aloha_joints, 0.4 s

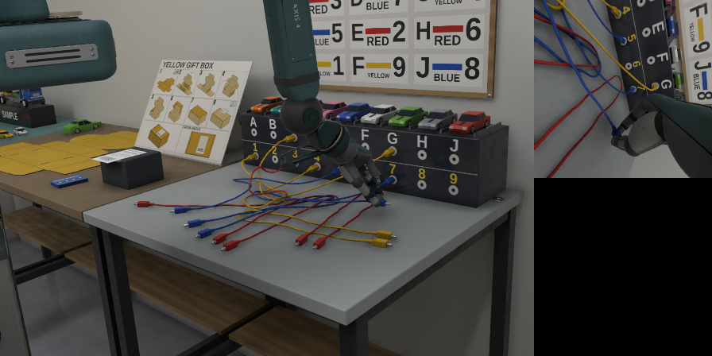R joints 2 74 101 -41 -45, 613 -35 36, 28 -44 -85, 84 54 0, 0, tips 15 38 124, 16 58 126, 6 44 67. Torso joints 809. Base. Camera -28 -909 407, 41 87 -28, 89 -44 -7
[0.038, 1.287, 1.759, -0.722, -0.794, 0.00, 0.015, 0.038, 0.124, 0.016, 0.058, 0.126, 0.006, 0.044, 0.067, 0.809, 0.000, 0.000, 0.000]

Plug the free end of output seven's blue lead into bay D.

[0.020, 1.227, 1.809, -0.708, -0.795, 0.00, 0.016, 0.049, 0.120, 0.018, 0.043, 0.121, 0.007, 0.044, 0.063, 0.809, 0.000, 0.000, 0.000]
